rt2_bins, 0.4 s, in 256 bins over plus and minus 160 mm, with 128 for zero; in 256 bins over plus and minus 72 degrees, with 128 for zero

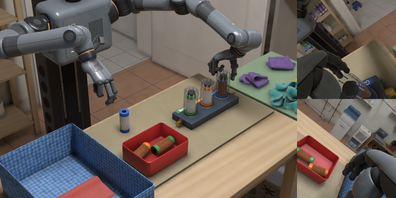R 537 -207 1078, 0 0 -100, 100 0 0, 48, tips 17 14 123, 26 79 125, 6 79 125, -13 40 67. L 591 349 981, 0 0 -100, 98 22 0, 66, tips 17 -6 124, 27 -88 125, 6 -88 125, -13 -40 67. Base. Camera 1737 -1019 1990, -64 54 -54, 65 76 -1

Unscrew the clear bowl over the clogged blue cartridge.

0 128 128 128 128 128 128 128 128 128 128 128 128 128 128 128 128 128 128 128 128 128 127 128 128 133 120 128 124 128 128 132 128 128 133 128 128 128 128 128 128 128
